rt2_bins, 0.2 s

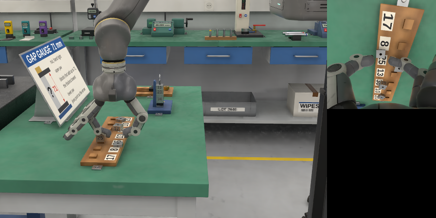R 618 299 892, 0 0 -100, 100 4 0, 30, tips 0 -28 158, 30 125 157, 0 25 160, -30 125 157. Base. Camera 441 1365 1298, 5 -95 -30, -100 -5 -1

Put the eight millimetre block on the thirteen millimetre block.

0 127 128 116 128 128 128 205 128 128 128 128 128 128 128 128 128 128 128 128 128 128 128
